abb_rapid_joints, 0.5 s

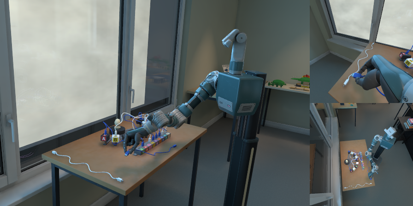R joints 42 6 -47 84 -6 -77 100, 677 56 128, 41 40 -82, 74 -67 5, 5, tips 17 32 124, 16 58 126, 7 45 62, -10 43 56, -22 42 51. Torso joints 732. Base. Camera 1035 1228 714, -37 -89 -26, -93 36 7
MoveAbsJ [42.0,5.8,-47.3,84.0,-6.5,-77.2,100.4], vmax, fine, tool0;
g_MoveTo 4.8;
Set_thumb [17.3,31.8,124.4];
Set_index [16.4,58.4,125.5];
Set_middle [6.8,44.8,62.4];
Set_ring [-10.1,43.1,55.6];
Set_little [-21.9,42.1,50.5];
Set_torso [732.5];
Set_base [0.0,0.0,0.0];

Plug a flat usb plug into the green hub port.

MoveAbsJ [51.6,7.4,-50.5,87.9,11.8,-90.5,74.2], vmax, fine, tool0;
g_MoveTo 0.0;
Set_thumb [18.3,44.8,121.4];
Set_index [17.4,46.4,121.5];
Set_middle [6.8,44.8,62.3];
Set_ring [-10.2,43.6,55.4];
Set_little [-21.2,41.2,51.2];
